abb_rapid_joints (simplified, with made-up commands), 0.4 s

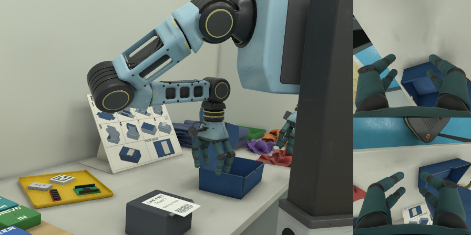R joints 41 63 -61 101 90 -66 -104, 428 -222 123, -3 44 -90, -66 67 35, 30, tips 19 -23 131, 19 23 131, -19 23 131, -19 -23 131. L joints 21 54 -67 140 38 -90 -80, 243 134 112, 2 -6 -100, 91 40 0, 65, tips 19 41 131, 19 -41 131, -19 -41 131, -19 41 131. Torso joints 791. Base. Camera -676 522 392, 95 -28 -15, -27 -96 6
T_ROB_R: MoveAbsJ [40.6,62.5,-61.1,101.1,90.0,-65.9,-103.5], v10, fine, tool0;
T_ROB_R: g_MoveTo 30.0;
T_ROB_R: Set_thumb [18.7,-23.2,130.9];
T_ROB_R: Set_index [18.6,23.0,130.7];
T_ROB_R: Set_middle [-18.6,23.0,130.8];
T_ROB_R: Set_ring [-18.6,-22.7,131.2];
T_ROB_L: MoveAbsJ [21.2,53.6,-67.3,140.4,38.1,-90.3,-79.8], v10, fine, tool0;
T_ROB_L: g_MoveTo 65.3;
T_ROB_L: Set_thumb [18.8,40.8,130.7];
T_ROB_L: Set_index [18.6,-40.7,131.2];
T_ROB_L: Set_middle [-18.6,-40.7,131.1];
T_ROB_L: Set_ring [-18.6,40.5,131.3];
Set_torso [790.7];
Set_base [0.0,0.0,0.0];

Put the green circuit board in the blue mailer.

T_ROB_R: g_MoveTo 30.3;
T_ROB_R: Set_thumb [18.7,-23.4,131.0];
T_ROB_R: Set_index [18.6,23.3,130.8];
T_ROB_R: Set_middle [-18.6,23.4,130.9];
T_ROB_R: Set_ring [-18.6,-23.0,131.3];
T_ROB_L: MoveAbsJ [25.3,55.1,-71.1,140.5,40.1,-89.4,-99.0], v50, fine, tool0;
T_ROB_L: g_MoveTo 65.8;
T_ROB_L: Set_thumb [18.8,41.0,130.7];
T_ROB_L: Set_index [18.6,-41.1,130.4];
T_ROB_L: Set_ring [-18.6,40.8,131.2];
Set_base [-0.1,0.2,0.0];
